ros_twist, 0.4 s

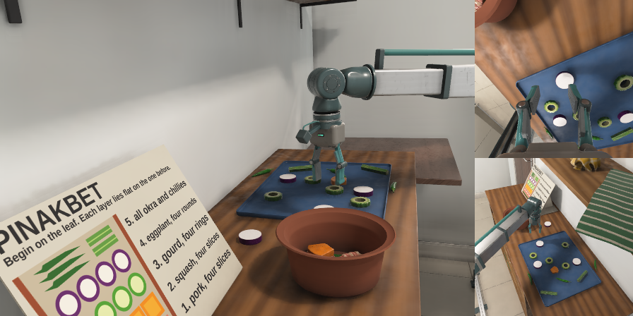R 546 -596 119, 1 1 -100, -25 -97 -1, 51. Base. Camera 1489 -303 447, -84 -48 -26, -48 87 -8

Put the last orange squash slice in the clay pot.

twist: {linear: {x: -0.219, y: -0.041, z: -0.043}, angular: {x: -0.01, y: 0.00, z: 0.35}}
gripper: {position: 0.051}
cmd_vel: {linear: {x: 0.000, y: 0.000}, angular: {z: 0.000}}
